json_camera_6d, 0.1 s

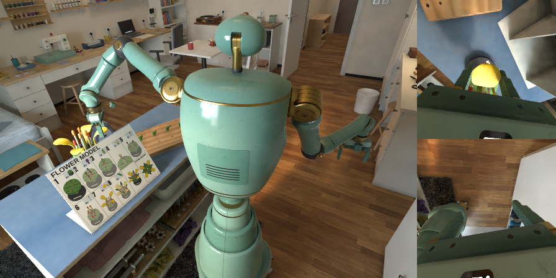R 730 99 1253, 6 82 57, 95 12 -28, 110. L -544 -37 1265, 5 82 57, 21 55 -81, 55. Base. Camera 876, -5 -82 -57
{"right": {"position": [0.730, 0.099, 1.253], "rotation": [0.297, -0.559, 0.774, 0.953, 0.119, -0.280], "gripper": 0.110}, "left": {"position": [-0.544, -0.037, 1.265], "rotation": [0.977, -0.162, 0.140, 0.207, 0.547, -0.811], "gripper": 0.055}, "base": [0.000, 0.000, 0.000]}

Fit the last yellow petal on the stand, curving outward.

{"right": {"position": [0.730, 0.099, 1.254], "rotation": [0.297, -0.559, 0.774, 0.953, 0.119, -0.280], "gripper": 0.110}, "left": {"position": [-0.546, -0.037, 1.265], "rotation": [0.977, -0.163, 0.141, 0.208, 0.547, -0.811], "gripper": 0.045}, "base": [0.000, 0.000, 0.000]}
